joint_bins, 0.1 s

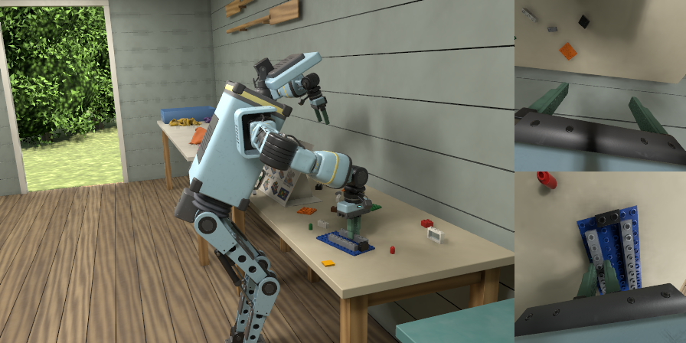R joints 119 97 -116 118 -102 68 -90, 326 -500 34, 1 1 -100, -92 -38 -1, 14. L joints 141 62 -90 119 -85 93 -123, 474 293 327, 31 0 -95, 0 100 0, 110. Torso joints 401. Base. Camera -224 -1884 615, 15 96 -23, 98 -17 -4

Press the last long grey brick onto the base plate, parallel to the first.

128 128 128 127 128 127 127 1 128 128 128 128 128 128 128 255 128 128 128 128
